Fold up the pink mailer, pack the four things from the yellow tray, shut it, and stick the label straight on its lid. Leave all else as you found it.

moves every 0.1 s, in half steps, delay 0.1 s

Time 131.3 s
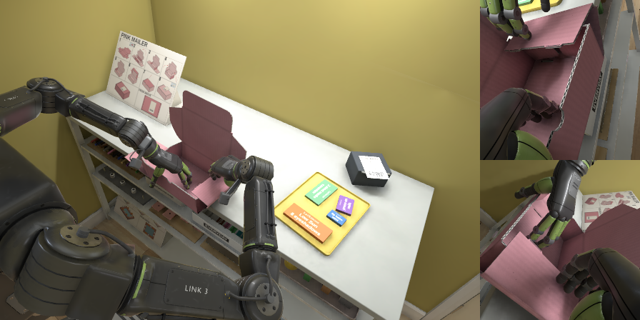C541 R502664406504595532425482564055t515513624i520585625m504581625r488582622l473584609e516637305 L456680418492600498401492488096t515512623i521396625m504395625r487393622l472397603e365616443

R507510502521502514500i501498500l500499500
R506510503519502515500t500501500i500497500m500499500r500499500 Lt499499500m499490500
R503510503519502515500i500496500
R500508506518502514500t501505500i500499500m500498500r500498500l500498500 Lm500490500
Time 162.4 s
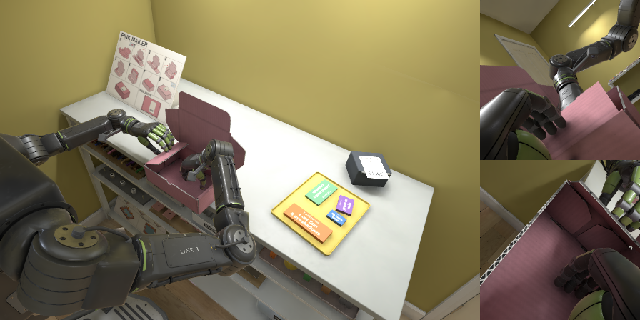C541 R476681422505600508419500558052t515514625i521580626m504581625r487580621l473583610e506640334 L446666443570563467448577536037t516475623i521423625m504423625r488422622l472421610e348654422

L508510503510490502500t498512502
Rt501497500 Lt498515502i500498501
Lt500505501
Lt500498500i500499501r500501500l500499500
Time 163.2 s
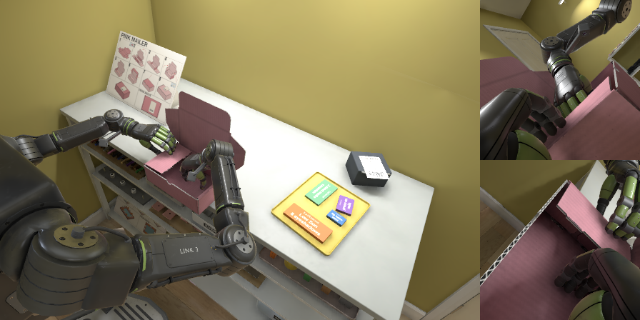C541 R476681422505600508419500559052t515514624i521580625m504581625r487580621l473583610e506640334 L448669445569571485440568542040t516478624i521422625m504424625r488427622l472425610e344655420

L514510501527492524500t500497500i500505500m500502500r500502500l500502500
Rt501495501i500503501 L514512498525496528500t500497500i500505500m500502500r500502500l500502500
L510512496524498530500
L510514496522498531500
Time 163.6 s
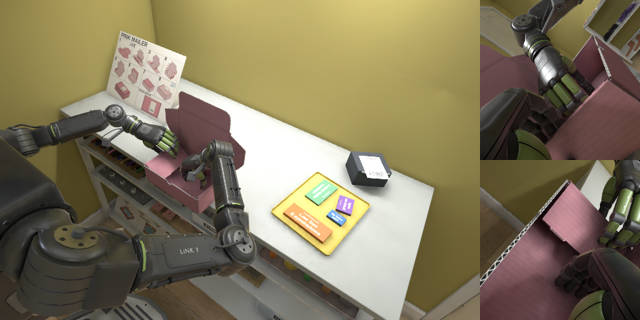C541 R476681422505600508419500559052t515514624i521580625m504581625r487580621l473583610e506640334 L450672446555584503427546550035t515475624i521424625m504426625r488430622l472428610e342649425

L509516495521500532500
L507514493521500532500
Ri501504500 L506510495516500523500t501496500i500505500m500503500r500502500l500502500
Rt501495500 L503506497t501495499
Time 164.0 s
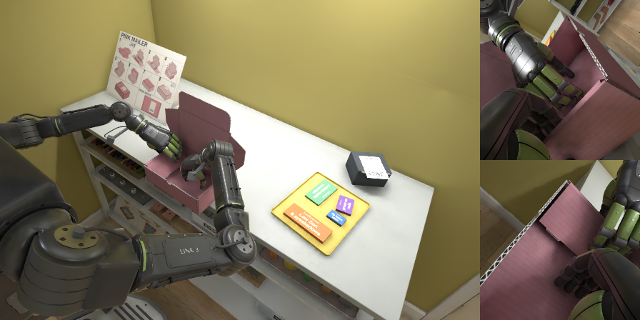C541 R476681422505600508419500559052t515514625i521580626m504581625r487580621l473583610e506640334 L451674446535592517419521555034t515475624i521426625m504427625r488430622l472428610e345643431

L501504499t501493499i500505500m500503500r500503500l500502500
Rt500494500 Li500504499l500502500
Lt501497500i500502500r500502500
Lt501499500
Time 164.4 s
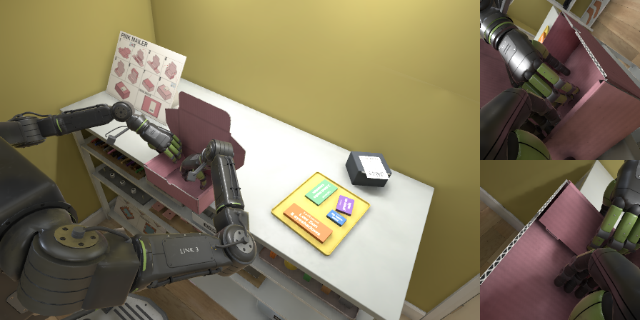C541 R476681422505600508419500559052t515513624i521580625m504581625r487580621l473583610e506640334 L451675446533592519419518555030t515474624i521428625m504429625r488433622l472431610e346642432

Lt501498500
L504514499508500512500t502490498i500505499m500502500
Ri500505501 L506526497516500523500t502485496i500507498m500503499
L504526499513500521500t502485496i500507498m500503499r500502499
L503516497t502484496i500508499m500505499r500502499l500503500
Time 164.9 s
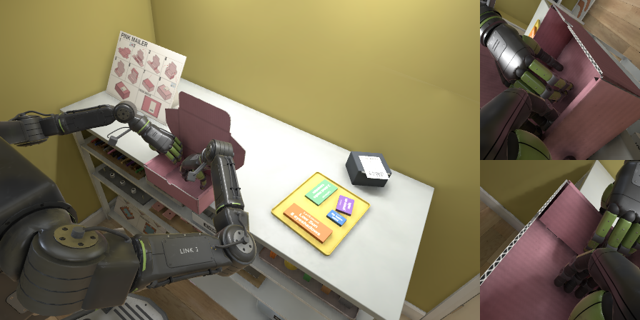C541 R476681422505600508419500559052t515513624i521580625m504581625r487580621l473583610e506640334 L451677446526594525417508556026t515471624i521431625m504431625r488433622l472431610e349641433

L500508497499502501500t502484495
L497508500494500497500t502483495i500507499
Rt500494501 L496508501493500493500t503481494i500509498m500505499
L496508501491500490500t503481494i500510498l501501499
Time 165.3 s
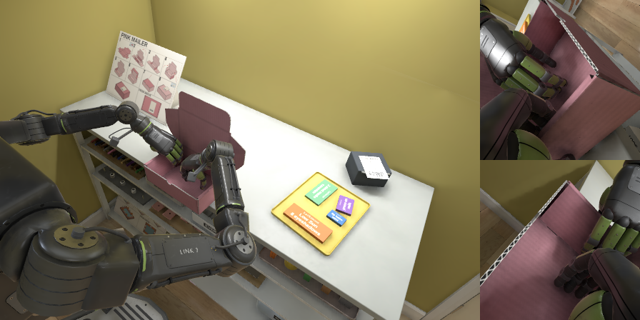C541 R476681422505600508419499559052t515513624i521580626m504581625r487580621l473583610e506640334 L450678447524594526417505556022t515470623i521432625m504433625r488434621l472434610e349641433

L494506503489500488500t503480493i499511497m500507498r500502500
L494506503488500487500
Ri500506500 L496504504488500484500t504480493i499513496m500508497r500504499l500501500
L496502504485500481500
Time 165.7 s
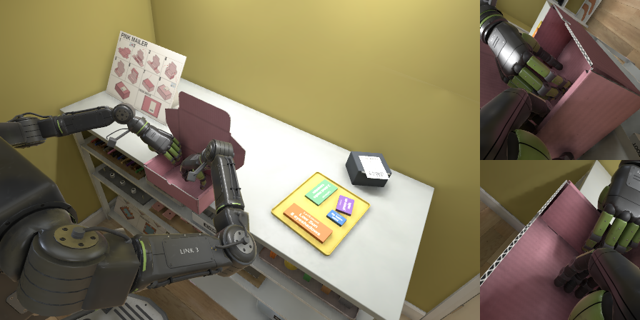C541 R476681422505600508419500559052t515514625i521580626m504581625r487580621l473583610e506640334 L450678447532593520418516556020t514467622i521432625m504432625r488433622l473435609e346643431

L496498504485500481500t505479493i500514496m500509497r500506498l500501500
L496498504485498481500t506478492i500514496m501510497l500502500
Rt500492500i500505500 L497496503487498482500
L497496503491498487500t506476491m500510496
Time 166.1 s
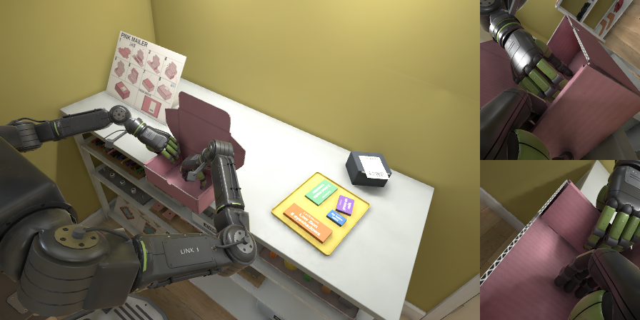C541 R476681422505600508419500559051t515514625i521580626m504581625r487580621l473583610e506640334 L449678447544589511422531554019t514467622i521434625m504433625r487432622l473432609e343646428

L498496504495498491500e493502495
Rt500492500
Rt500492500i500505500
Rt500492500 Lt506478491m501507497l499506499
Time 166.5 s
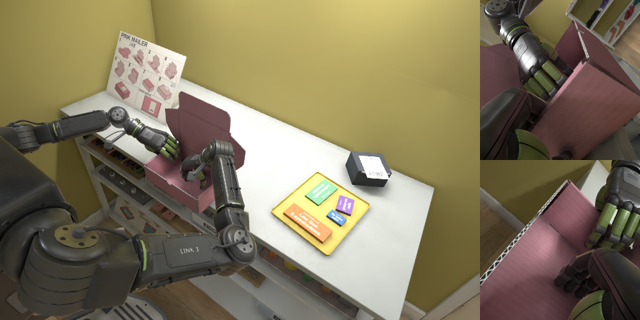C541 R476681422505600508419500559052t515514624i521580625m504581625r487580621l473583610e506640334 L449678447548587508424537553015t514466622i521436624m504435625r487433622l473431610e342646427

hold
Lt506478491i500509497
hold
hold
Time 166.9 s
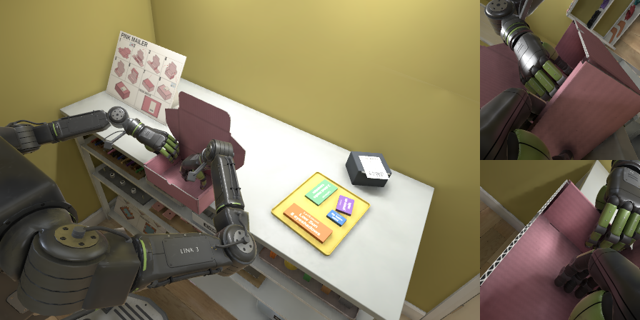C541 R476681422505600508419500559052t515514624i521580625m504581625r487580621l473583610e506640334 L449678447548587508424537553014t515465622i521437624m504436625r487434621l473431610e342647427

Ri500506500 L500492500493500495500i499508497
L500488500488500495500
L501486501
Rt500492501 Lt506478491
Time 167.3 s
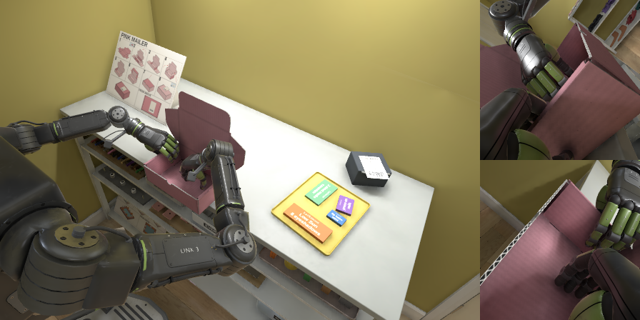C541 R476681422505600507419500559053t515513624i521581625m504581625r487580621l473583610e506640334 L449677447549587504425540552014t515466623i521438624m504436624r487434621l473431610e343647427

Ri500504501 Li500507498l498507499
Rt499492501 Ll497506499
Rt499495500i500502500 L500490500
Rt500504500i500498500m500499500 Li499506498l497506499
Rt500509499i500495500m500497500 L500490500497498497500
Rt500510499i500494500 L497484503493500495500l498507499
